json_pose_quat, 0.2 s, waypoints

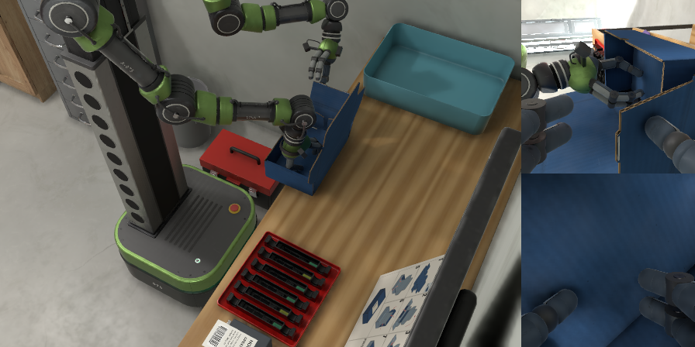R 498 93 31, 19 35 -92, 43 81 40, 45, tips 0 -32 145, 12 31 147, -12 30 147. L 420 301 149, 16 -95 -26, 11 28 -95, 53, tips 0 36 146, 12 -34 147, -12 -34 147. Base. Camera 1010 -932 1522, -33 49 -80, 86 50 -5
{"right": {"position": [0.498, 0.093, 0.031], "rotation": [0.050, 0.235, 0.950, 0.197], "gripper": 0.045, "thumb": [0.000, -0.032, 0.145], "index": [0.012, 0.031, 0.147], "middle": [-0.012, 0.030, 0.147]}, "left": {"position": [0.420, 0.301, 0.149], "rotation": [0.095, -0.004, 0.794, -0.600], "gripper": 0.053, "thumb": [0.000, 0.036, 0.146], "index": [0.012, -0.034, 0.147], "middle": [-0.012, -0.034, 0.147]}, "base": [0.000, 0.000, 0.000]}

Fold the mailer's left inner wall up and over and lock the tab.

{"right": {"position": [0.496, 0.091, 0.021], "rotation": [0.050, 0.233, 0.950, 0.201], "gripper": 0.061, "thumb": [0.000, -0.047, 0.147]}, "left": {"position": [0.419, 0.234, 0.162], "rotation": [0.104, 0.031, 0.802, -0.588], "gripper": 0.051, "thumb": [0.000, 0.035, 0.146]}}
